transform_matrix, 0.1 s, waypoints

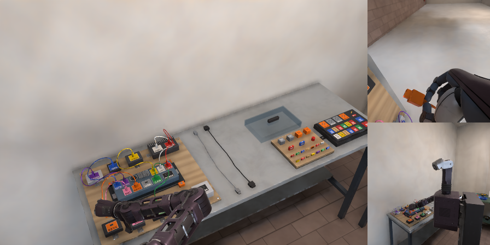R 509 -327 167, 67 -39 -63, 60 78 16, 0, tips 14 31 91, 18 43 92, 6 38 53, -8 36 47, -18 35 43. Base. Camera -316 41 1311, 52 -55 -65, -76 -65 -6
matrix: -0.433 0.600 0.672 0.509 0.483 0.785 -0.389 -0.327 -0.761 0.156 -0.630 0.167; gripper: 0.000; thumb: 0.014 0.031 0.091; index: 0.018 0.043 0.092; middle: 0.006 0.038 0.053; ring: -0.008 0.036 0.047; little: -0.018 0.035 0.043
base: 0.000 0.000 0.000

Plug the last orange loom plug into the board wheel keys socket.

matrix: -0.303 0.525 0.795 0.514 0.277 0.847 -0.454 -0.333 -0.912 0.082 -0.402 0.120; gripper: 0.001; thumb: 0.015 0.038 0.087; index: 0.017 0.037 0.088; ring: -0.009 0.035 0.048; little: -0.017 0.034 0.043
base: 0.001 0.000 0.000
